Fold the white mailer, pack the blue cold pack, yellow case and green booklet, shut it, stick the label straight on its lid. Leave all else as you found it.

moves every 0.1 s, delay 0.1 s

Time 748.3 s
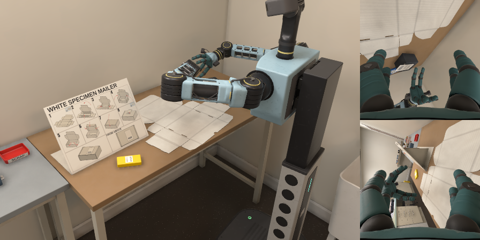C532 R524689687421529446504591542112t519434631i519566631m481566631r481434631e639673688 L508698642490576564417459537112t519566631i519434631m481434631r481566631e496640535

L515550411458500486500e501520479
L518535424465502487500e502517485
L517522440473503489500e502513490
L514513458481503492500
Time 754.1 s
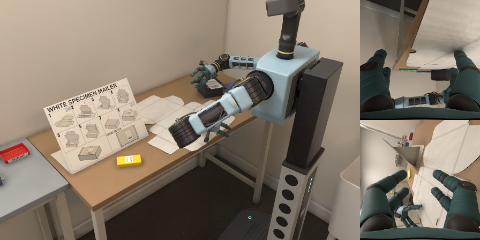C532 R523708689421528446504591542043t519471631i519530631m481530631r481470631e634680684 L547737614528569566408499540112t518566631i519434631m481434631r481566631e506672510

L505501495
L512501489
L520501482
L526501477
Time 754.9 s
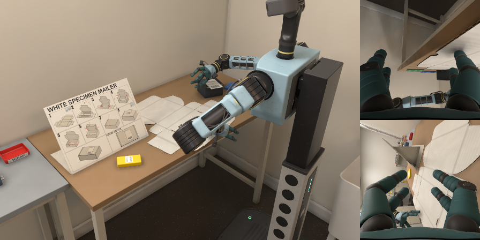C532 R523708689421528445504591542043t519471631i519530631m481530631r481470631e634680684 L556737604528569567408499540112t518566631i519434631m481434631r481566631e510673503

L505501493
hold
hold
hold
L509501492t502498501
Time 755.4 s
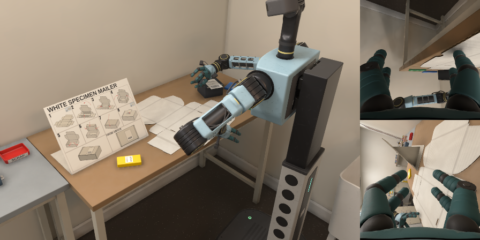C532 R523708689421528445504591542043t519471631i519530631m481530631r481470631e634680684 L557737602528569567408499540112t518566632i519434631m481434631r481566631e511673500

L516501485
L523501478
L526501475t501497501
L524501474
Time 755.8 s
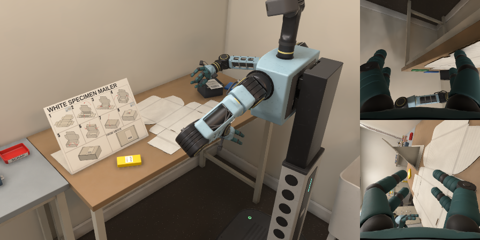C532 R523708689421528445504591542043t519471631i519530631m481530631r481470631e634680684 L562737597528569567408499540112t519567631i519434631m481434631r481566631e513673498

L519500476t500499500
L512499483t499501499
Lt499502499
L503500497
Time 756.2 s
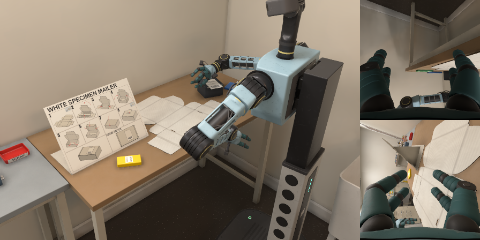C532 R523708689421528445504591542043t519471631i519530631m481530631r481470631e634680684 L567737590528569566408500540112t519565632i519434631m481434631r481566631e516671492

hold
hold
L501500499
L497498504
L489495513
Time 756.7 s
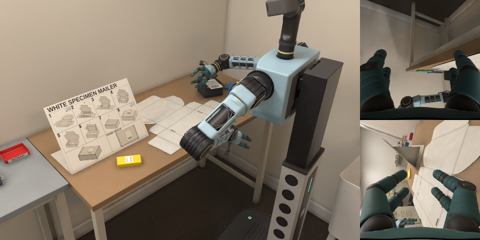C532 R523708689421528446504591542043t519471631i519530631m481530631r481470631e634680684 L568738590529569566408500540112t519566631i519434631m481434631r481566631e517671492

L480492524
L473491535
L470492541
L468493545
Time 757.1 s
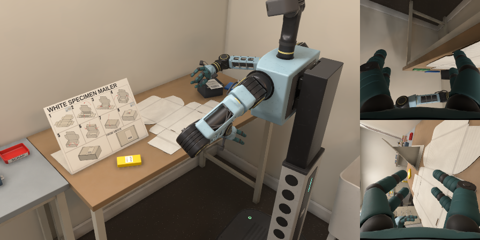C532 R523708689421528446504591542043t519471631i519530631m481530631r481470631e634680684 L561736598529569566408500540112t518566631i519434631m481434631r481566631e514672496

L467493545
L465494544
L464495540
L462496535
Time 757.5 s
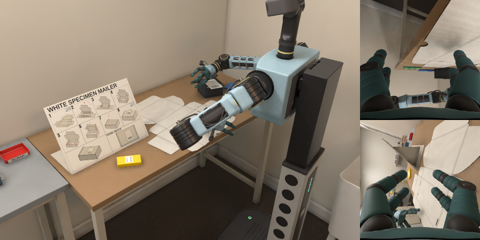C532 R523708689421528446504591542043t519471631i519530631m481530631r481470631e634680684 L550734613529569566408500540112t518566631i519434631m481434631r481566631e508673508

L465498529500499500500e487490526
L471502522500499499500
L479506516499499498500
L484509512499500497500
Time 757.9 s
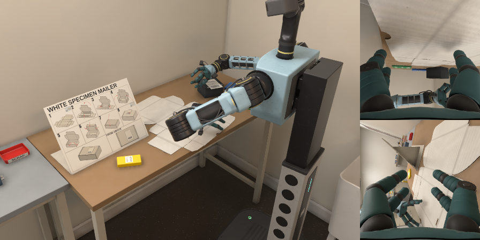C532 R523708689421528446504591542043t519471631i519530631m481530631r481470631e634680684 L539734623529569566408501540112t518566631i519434631m481434631r481566631e503670517

L488510508499500497500
L493511504
L500510498
L507507491
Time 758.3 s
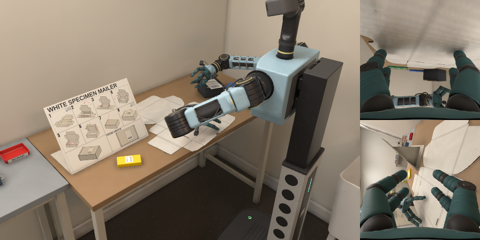C532 R523708689421528446504591542043t519471631i519530631m481530631r481470631e634680684 L535737626532569565408504540112t517566631i519434631m481434631r481566631e502670521

L513505486t502500500
L516504482
L518503480t503496502
L519503479t503494502
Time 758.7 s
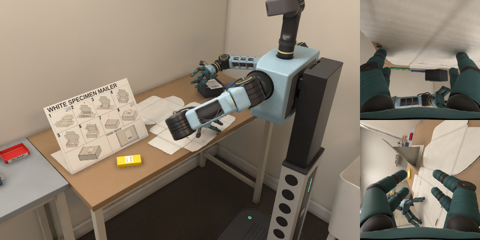C532 R523708690421528445504591542043t519471631i519530631m481530631r481470631e634680684 L538737623531569566408502540112t516571629i519434631m481434631r481566631e503671518

L519502479t504493503
L519502480t504492503
L516502483t504491504
Lt504490504
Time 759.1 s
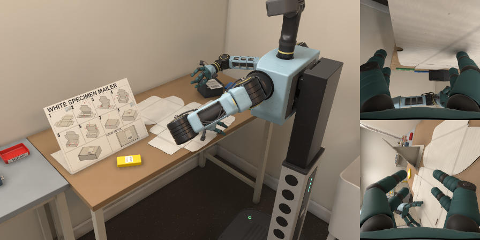C532 R523708689421528445504591542043t519471631i519530631m481530631r481470631e634680684 L544737617530569566408502540112t517570629i519434631m481434631r481566631e505671513

L507503494t504490504
Lt504489504
Lt505489504
Lt505488504
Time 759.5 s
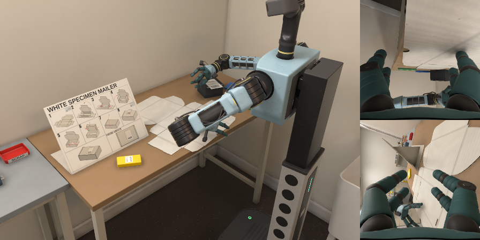C532 R523708689421528446504591542043t519471631i519530631m481530631r481470631e634680684 L545737615530569566408501540112t518569630i519434631m481434631r481566631e506672511

R499500499501500499500 L503501498
R494504498505500495500 L498491498t504487504
R488507496510501490500e489486507 L490481499497499497500
R484510495513501486500 L472479502496499498500
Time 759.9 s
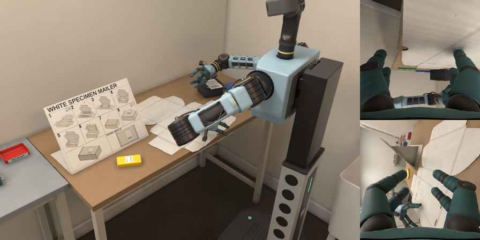C532 R522709689422532446506590544043t519471631i519530631m481530631r481470631e633680684 L544736615530569566408502540111t521562632i519434631m481434631r481566631e505671511

R483511495515501484500 L453482505496500499500t499502500
R482511496516501483500 L439489507495500500500t497508498
R482512496517501483500 L433494507495500501500t497509497
R482512496517502483500 L432496508495500501500
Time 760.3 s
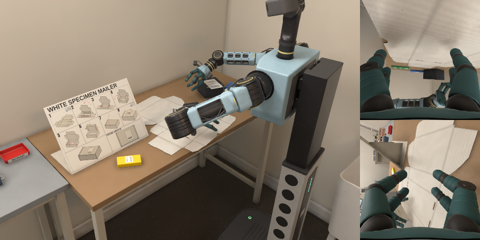C532 R516713688429554454522579558043t519471631i519530631m481530631r481470631e627674687 L529731617530572562408505540111t520562633i519434631m481434631r481566631e503664511

R482513495516502484500 L432497508495500502500
R484515496515501485500 L432497508495500502500
R486518497513501487500 L432498507495499502500
R490521498509501491500 L434498507496499502500
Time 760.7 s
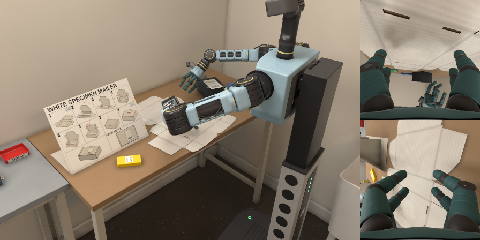C532 R510719687440573466536562570043t519471631i519530631m481530631r481470631e618669687 L506730620529576557408506540112t519566631i519434631m481434631r481566631e501663515

R494522498506501494500 L437498507496499502500e494501530
R497523499 L447500507496499502500
R499523500 L458504507
R500522501 L473511505
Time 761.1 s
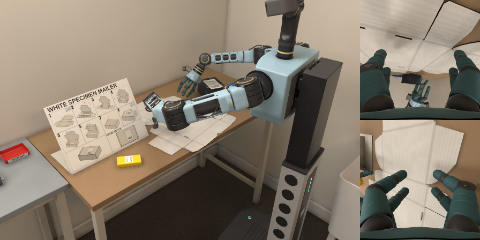C532 R508727687446579471541555573043t519471631i519530631m481530631r481470631e612669684 L486730622528579554408506539112t519566631i519434631m481434631r481566631e499663524

R501521500 L485516504499500501500
R501518499 L494518502
R502516498 L500517500
R507511494 L507511494
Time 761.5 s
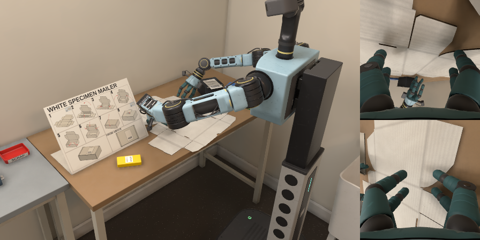C532 R507733687446579471541555573043t519471631i519530631m481530631r481470631e610672682 L480735624528580553408507539112t519566631i519434631m481434631r481566631e500666530

R512505488 L512505488
R517501483e518498510 L516501483
R519500481e520498510 L518500482
R520500481m500503501 L519500482
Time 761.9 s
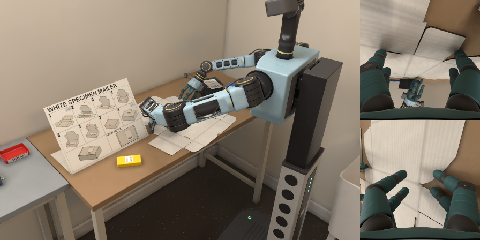C532 R511735684445579472541554574043t519471631i519530631m481528630r481470631e613673683 L483737620527580553408506539112t519567631i519434631m481434631r481566631e500667527

R519500481m500504501 L519500482t500499501
R519500481 L518500482e502493481
R518501482m500505501 L517500483
R513501487 L512500487
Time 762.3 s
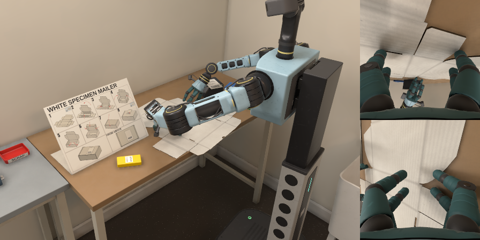C532 R516735678445579472541554574043t519471631i519530631m481528631r481470631e620672686 L489737614527580553408505539112t519567631i519434631m481434631r481566631e501665519

Rm500505501 L507500493
Lt500498501
Rm500506501
hold
Rm500507501
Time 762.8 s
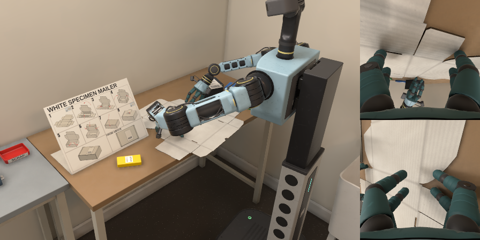C532 R519735675446579472541554573043t519471631i519530631m481528631r481470631e623672687 L491737612527580553408506539112t518567631i519434631m481434631r481566631e501664516

R501496499 L503493501t500497500
R501488499 L507480502t501497500
R500476502499500501500m500507501 L521474503502500500500
R501465505497500504500m500502500 L542479503504500500500t500501500
R503463508494499507500m500497499 L561489504506500500500t500502500
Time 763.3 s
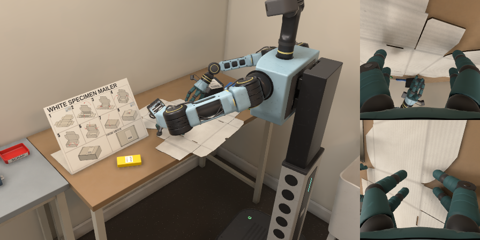C532 R519732675446579472541554573043t519471631i519530631m481534632r481470631e623671687 L493733612527580553408506539112t519564631i519434631m481434631r481566631e501662514

R504466510491499509500 L571496504507501499500
R505473513489499511500 L574500504508501499500e503502493
R505479514488499512500m500498500 L575501504508501499500
R505483515488499513500 L573501504508501499500
